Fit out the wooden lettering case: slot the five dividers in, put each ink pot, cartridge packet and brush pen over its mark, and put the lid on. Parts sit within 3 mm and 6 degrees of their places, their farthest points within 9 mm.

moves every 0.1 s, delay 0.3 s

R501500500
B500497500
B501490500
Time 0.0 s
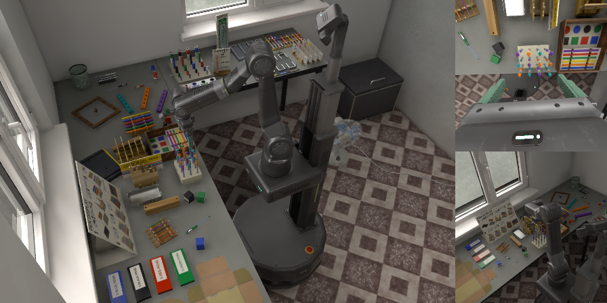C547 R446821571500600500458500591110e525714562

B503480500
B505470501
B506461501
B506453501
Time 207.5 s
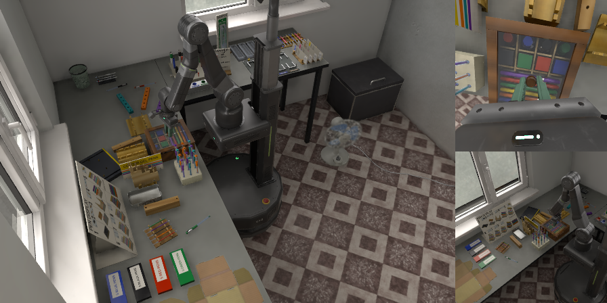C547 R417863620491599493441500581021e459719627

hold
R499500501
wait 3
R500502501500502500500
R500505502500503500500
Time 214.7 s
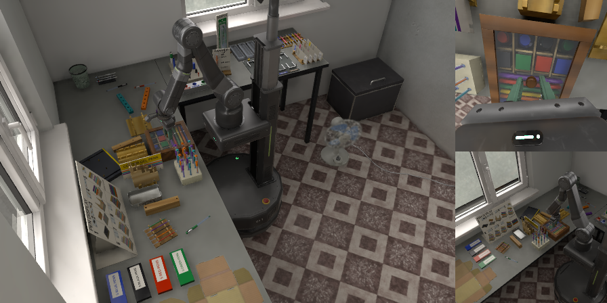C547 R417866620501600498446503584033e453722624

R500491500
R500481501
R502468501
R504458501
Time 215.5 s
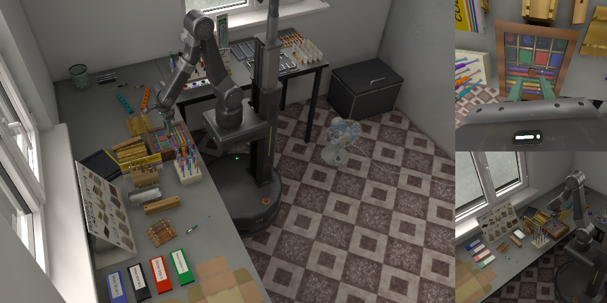C547 R418848620501600497446503584033e470715635

R505482502
R503489501
R501495500
hold
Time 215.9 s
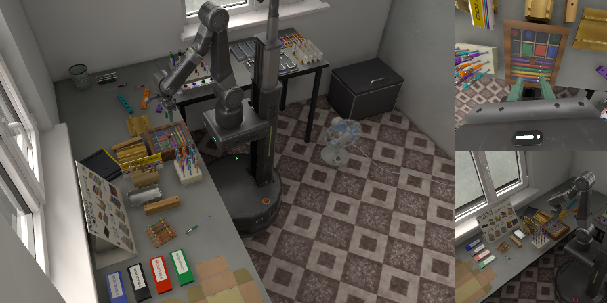C547 R421837622501600497446503584033e482712642

hold
hold
hold
hold
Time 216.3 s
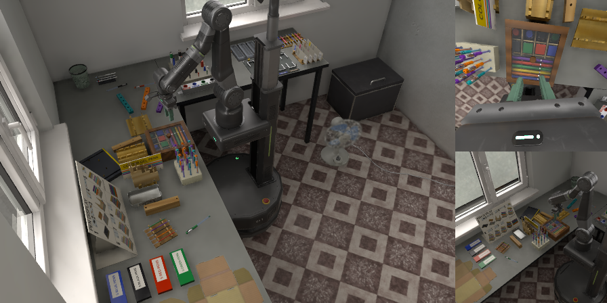C547 R421836622501600497446503584033e483712642

hold
hold
hold
hold
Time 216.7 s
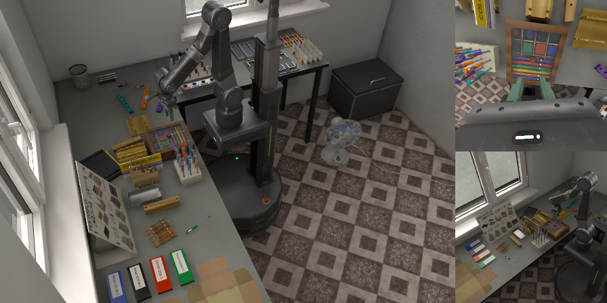C547 R421836622501600497446503584033e483712642

hold
hold
hold
hold
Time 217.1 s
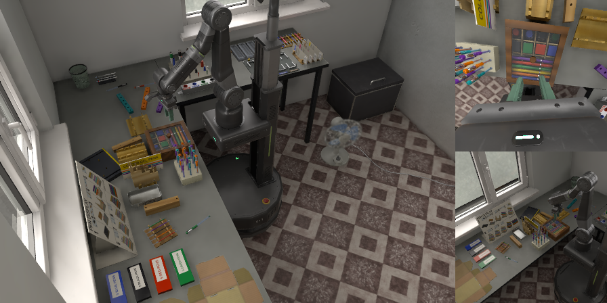C547 R421836622501600497446503584033e483712642

done
